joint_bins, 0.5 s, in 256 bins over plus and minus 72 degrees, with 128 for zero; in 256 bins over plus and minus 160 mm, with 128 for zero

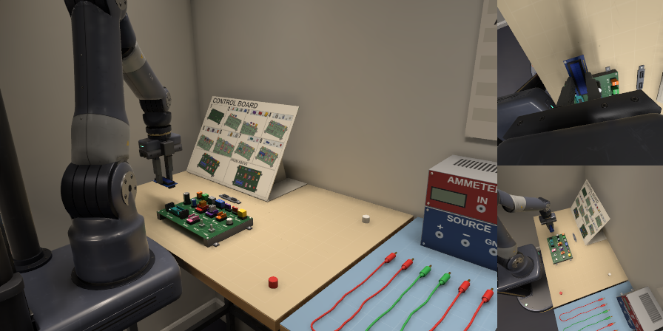R joints -40 22 108 1 51 -51, 328 226 947, 0 1 -100, 100 1 0, 23. Torso joints 501. Base. Camera -193 -690 1315, 65 69 -32, 72 -69 -4

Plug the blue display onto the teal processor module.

146 117 151 128 116 111 0 128 128 128 128
